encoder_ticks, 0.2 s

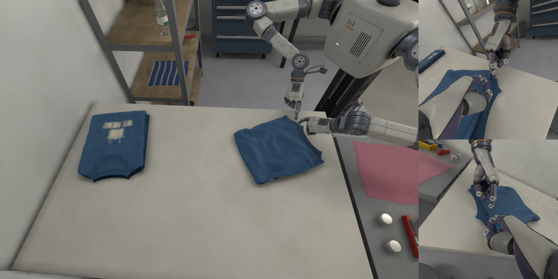R joints 84 31 -112 131 32 -54 86, 361 28 831, -13 16 -98, 78 63 0, 0, tips 32 78 94, 29 111 121, 6 41 64, -10 38 59, -22 37 55. L joints 39 66 -53 122 88 -57 -12, 398 176 846, -18 -10 -98, -49 87 0, 0, tips 33 -78 95, 29 -110 121, 6 -40 64, -10 -38 59, -22 -37 55. Torso joints 649. Base. Camera 1064 439 1641, -24 -48 -84, -88 48 -2
3004,2396,769,3536,2417,1437,3025,0,32,78,94,29,111,121,6,41,64,-10,38,59,-22,37,55,2492,2794,1444,3441,3044,1403,1906,0,33,-78,95,29,-110,121,6,-40,64,-10,-38,59,-22,-37,55,649,0,0,2048

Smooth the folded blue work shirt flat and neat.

2999,2395,769,3536,2411,1435,3027,0,32,78,94,28,111,121,6,41,64,-10,38,59,-22,37,55,2490,2792,1442,3442,3038,1406,1909,0,33,-78,94,29,-110,121,6,-40,64,-10,-38,59,-22,-37,54,649,0,0,2048
